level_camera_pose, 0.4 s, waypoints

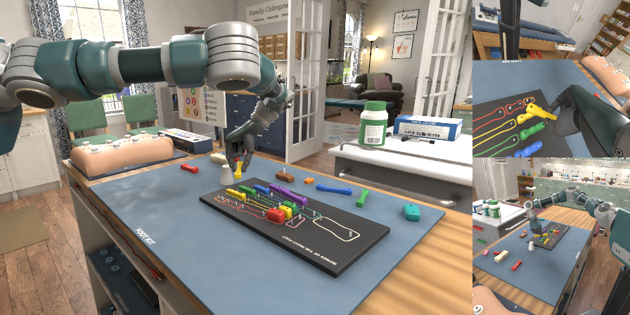R -2 269 763, -4 97 -24, -99 0 13, 1, tips 15 35 124, 16 58 125, 6 45 63, -10 43 56, -22 41 51. Base. Camera 362, -1 30 95, 100 4 0
R500567441496597476401500513001t500500500i500500500m500500500r500500500l500500500 B500500500

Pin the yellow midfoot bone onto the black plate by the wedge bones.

R505567424508597476407499464000t501512496i502487495
